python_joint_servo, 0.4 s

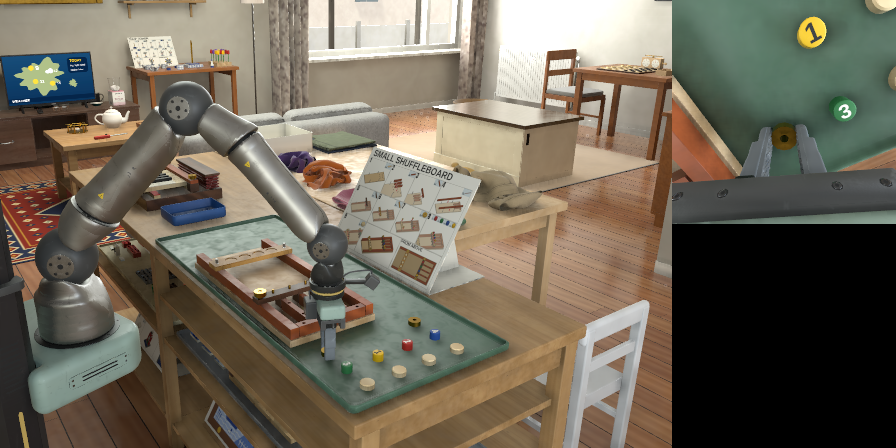R joints 44 36 -18 104 15 43 -30, 319 -434 22, 0 0 -100, -64 -77 0, 25. Torso joints 407. Base. Camera -559 -1156 693, 73 59 -34, 63 -78 0
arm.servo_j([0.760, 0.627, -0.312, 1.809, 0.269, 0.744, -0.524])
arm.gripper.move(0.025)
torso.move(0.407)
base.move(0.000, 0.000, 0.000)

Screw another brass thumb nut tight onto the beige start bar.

arm.servo_j([0.750, 0.583, -0.322, 1.802, 0.247, 0.793, -0.521])
arm.gripper.move(0.015)
